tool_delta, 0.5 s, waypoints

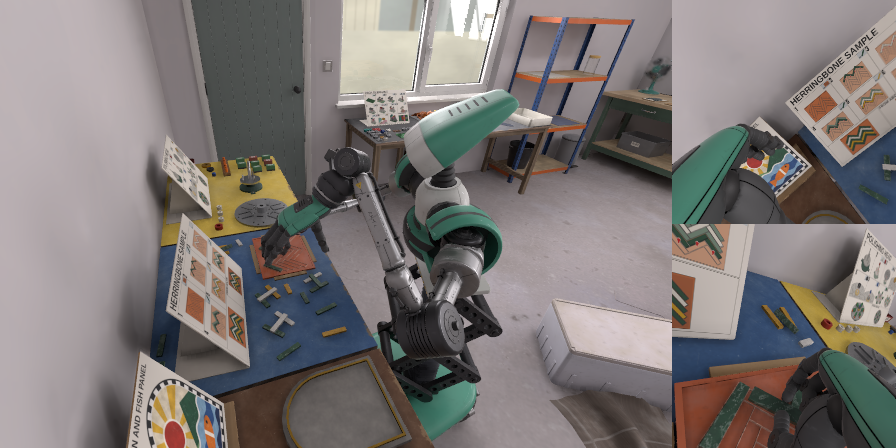R -205 802 1017, -17 98 -8, -91 -13 40, 4, tips 18 33 107, 18 59 108, 7 45 63, -10 42 56, -22 42 51. L -67 434 562, 0 100 0, 98 0 20, 96, tips 15 12 123, 21 -106 124, 4 -106 125, -13 -107 122, -28 -104 102. Base. Camera 837, 2 55 84, 100 -3 0

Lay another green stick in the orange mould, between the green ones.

R497504513501499501496t501505498i501494497m500500500r500500501l501499501 L500500500 B500500500
